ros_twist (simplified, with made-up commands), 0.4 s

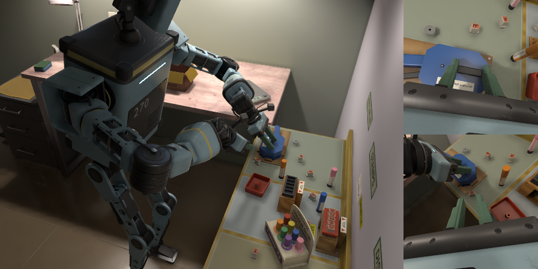R 460 63 1001, 36 67 -65, 88 -48 -2, 23. L 525 219 921, 67 4 -74, 6 -100 0, 45. Base. Camera 707 -897 1770, -33 73 -59, 91 41 0

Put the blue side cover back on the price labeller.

right_twist: {linear: {x: 0.000, y: 0.000, z: 0.000}, angular: {x: 0.00, y: 0.00, z: 0.00}}
right_gripper: {position: 0.023}
left_twist: {linear: {x: 0.000, y: -0.001, z: -0.020}, angular: {x: 0.00, y: 0.00, z: 0.00}}
left_gripper: {position: 0.035}
cmd_vel: {linear: {x: 0.000, y: 0.000}, angular: {z: 0.000}}
